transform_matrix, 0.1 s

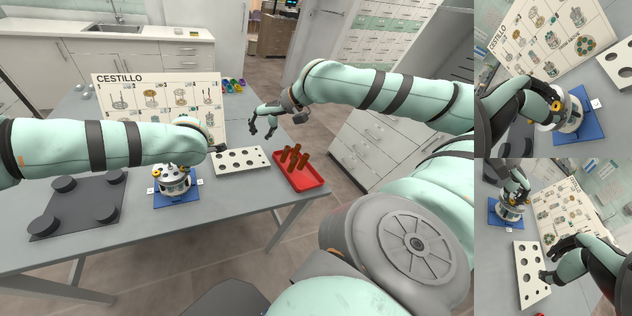R 396 -372 202, 0 0 -100, 94 34 0, 28, tips 13 19 104, 20 60 105, 5 59 105. L 467 -151 115, 0 0 -100, -100 0 0, 21, tips 13 -22 105, 20 -55 105, 5 -56 105. Base. Camera 139 -56 497, 52 -47 -71, -60 -80 9
right matrix: -0.344 0.939 0.004 0.396 0.939 0.344 -0.003 -0.372 -0.004 0.003 -1.000 0.202; gripper: 0.028; thumb: 0.013 0.019 0.104; index: 0.020 0.060 0.105; middle: 0.005 0.059 0.105
left matrix: 0.004 -1.000 0.000 0.467 -1.000 -0.004 -0.004 -0.151 0.004 0.000 -1.000 0.115; gripper: 0.021; thumb: 0.013 -0.022 0.105; index: 0.020 -0.055 0.105; middle: 0.005 -0.056 0.105
base: 0.000 0.000 0.000

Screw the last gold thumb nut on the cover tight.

right matrix: -0.345 0.939 0.004 0.397 0.939 0.345 -0.004 -0.371 -0.005 0.002 -1.000 0.202
left matrix: 0.005 -1.000 -0.001 0.468 -1.000 -0.005 0.002 -0.150 -0.002 0.001 -1.000 0.115; gripper: 0.022; middle: 0.005 -0.057 0.105
